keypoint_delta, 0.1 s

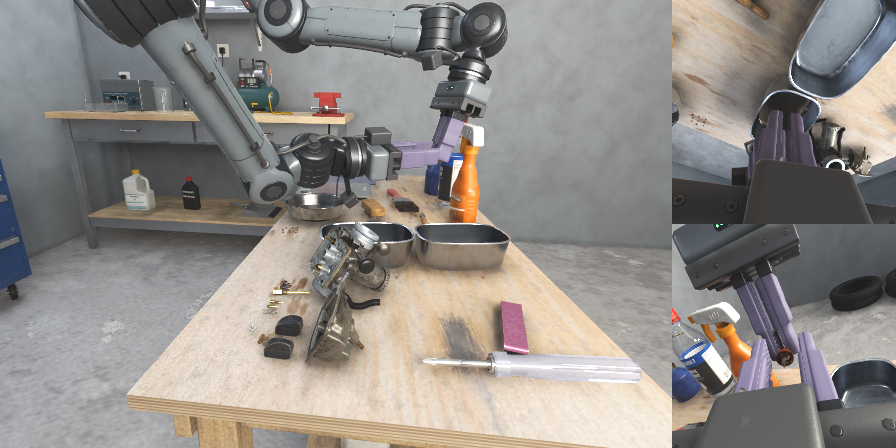R 159 89 659, 95 -3 30, 30 22 -93, 27. L 187 92 671, -28 96 -9, 30 0 -95, 5. Base. Camera 276, 0 32 95, 100 -1 0

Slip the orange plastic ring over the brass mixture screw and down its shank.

R488497495 L500500500499500504501500495
